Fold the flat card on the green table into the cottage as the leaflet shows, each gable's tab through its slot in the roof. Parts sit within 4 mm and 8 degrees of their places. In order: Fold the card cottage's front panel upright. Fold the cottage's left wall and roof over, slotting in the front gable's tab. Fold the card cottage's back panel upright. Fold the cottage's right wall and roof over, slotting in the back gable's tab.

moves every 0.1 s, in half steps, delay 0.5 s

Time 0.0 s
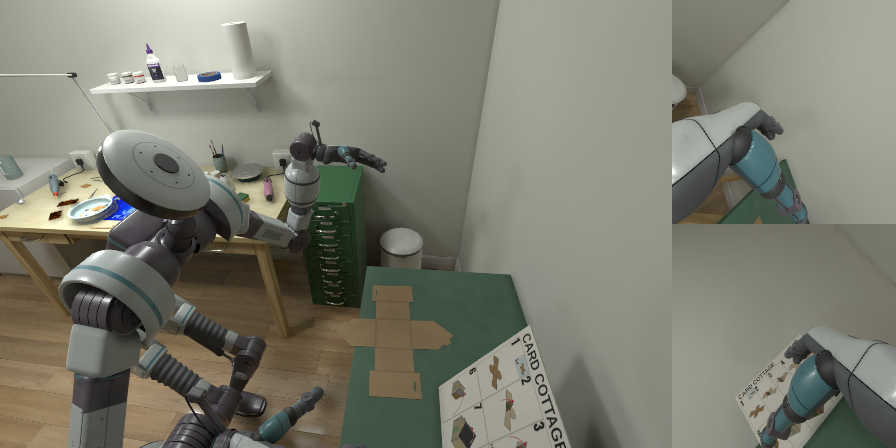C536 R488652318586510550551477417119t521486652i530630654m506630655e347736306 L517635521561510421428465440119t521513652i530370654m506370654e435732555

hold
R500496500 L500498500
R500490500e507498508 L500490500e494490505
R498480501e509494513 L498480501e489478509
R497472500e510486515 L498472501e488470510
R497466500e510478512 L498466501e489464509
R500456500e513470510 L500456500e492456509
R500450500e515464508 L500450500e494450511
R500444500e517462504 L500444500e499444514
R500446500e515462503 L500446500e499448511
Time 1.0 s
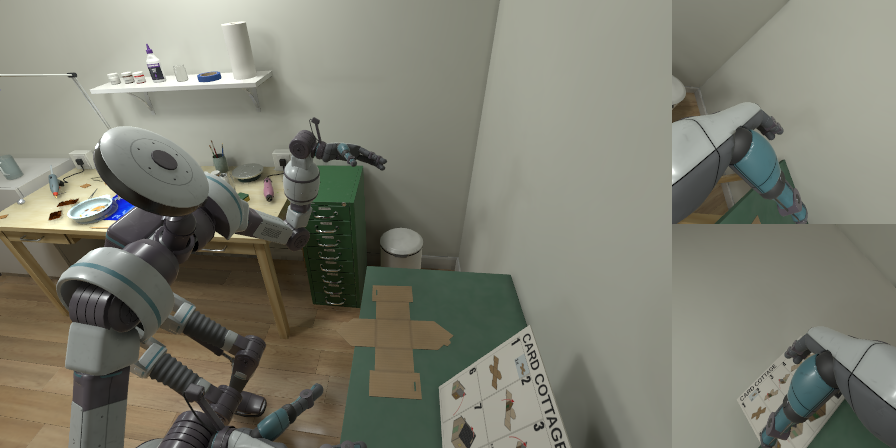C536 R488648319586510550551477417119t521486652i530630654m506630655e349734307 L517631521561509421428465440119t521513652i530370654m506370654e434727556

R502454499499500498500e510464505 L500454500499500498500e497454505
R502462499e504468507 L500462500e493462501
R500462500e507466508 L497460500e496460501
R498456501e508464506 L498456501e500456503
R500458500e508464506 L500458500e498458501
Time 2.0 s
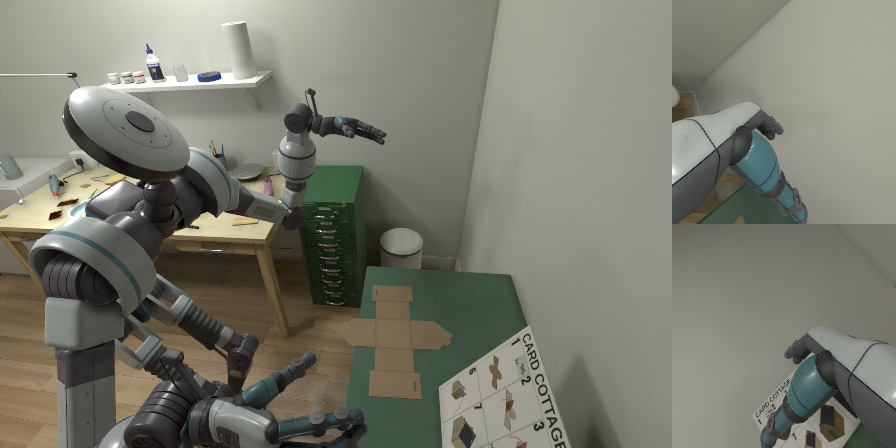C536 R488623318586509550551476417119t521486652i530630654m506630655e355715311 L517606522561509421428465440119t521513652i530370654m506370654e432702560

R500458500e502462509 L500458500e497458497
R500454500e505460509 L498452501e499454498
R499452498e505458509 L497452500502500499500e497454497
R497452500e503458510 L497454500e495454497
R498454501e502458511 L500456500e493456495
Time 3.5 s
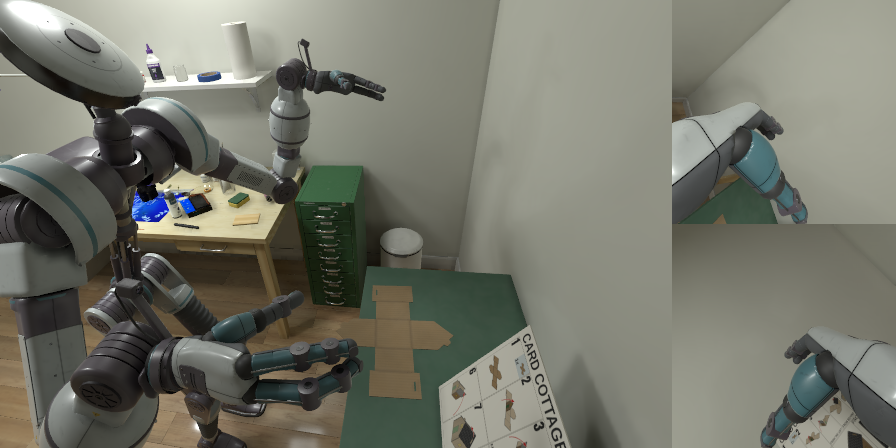C536 R488586319586508551551476417119t521486652i530630654m506630655e358682319 L516569522561508421427466440119t521513652i530370654m506370654e429666557

R504506499e499496511 L504504499
R503504500501500502500e503502503 L503502500
Re504500499
L498492501500498500500
hold
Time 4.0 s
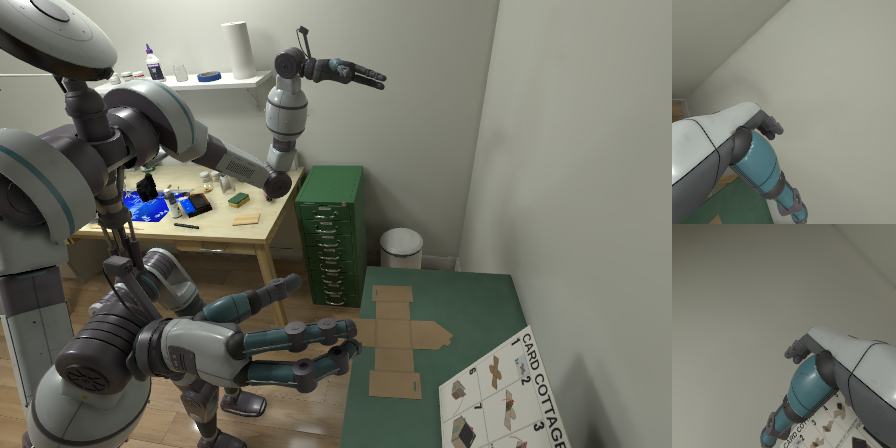C536 R488581318586509550551476417119t521486652i530630654m506630655e356674324 L517564521561509421428465440119t521514652i530370654m506370654e425659553

hold
Li499500500m500504500
Li497500500m500529496
Li494500499m501562475
Li493500499m502562452
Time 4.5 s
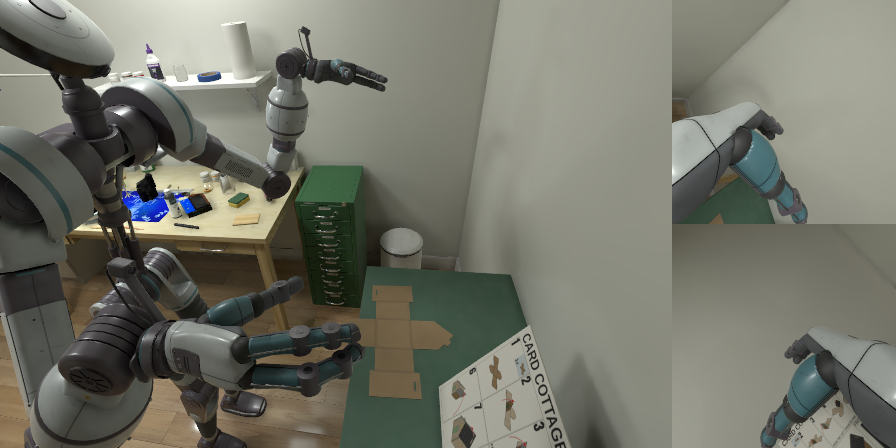C536 R488582318586510550551477417119t521486652i530630654m506630655e356674325 L518565521561510422428465440119t521514652i530370654m506370654e425659553

Lm502538449
Lm502514470
Lm501504490
Lm500502494
hold
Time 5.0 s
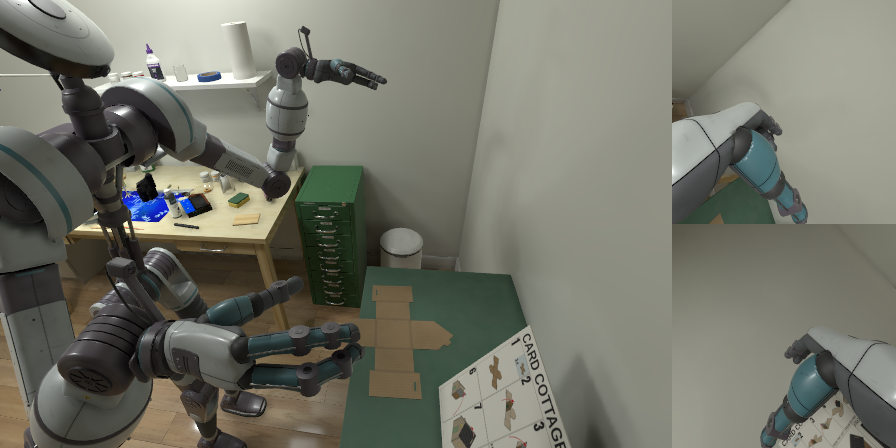C536 R488582318586510550551477417119t521486652i530630654m506630655e357674325 L518565521561510422428465440092t521514652i524371653m507432628e425659553

Lm500500496
hold
hold
hold
hold
